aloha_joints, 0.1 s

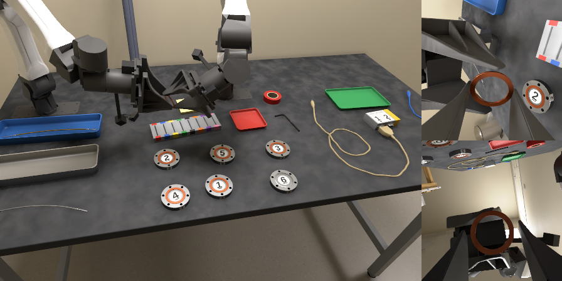R joints 45 1 132 -29 46 -10, 286 83 972, 0 98 -18, -100 0 0, 60. L joints 12 -8 124 38 36 28, 285 98 975, 8 -85 -52, -1 53 -85, 47. Camera 908 60 1393, -72 17 -67, 20 98 4
[0.211, -0.142, 2.167, 0.666, 0.622, 0.494, 0.63, 0.781, 0.024, 2.307, -0.511, 0.800, -0.175, 0.80]

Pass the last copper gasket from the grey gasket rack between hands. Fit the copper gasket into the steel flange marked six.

[0.211, -0.142, 2.167, 0.669, 0.622, 0.492, 0.61, 0.781, 0.024, 2.307, -0.511, 0.800, -0.175, 0.96]
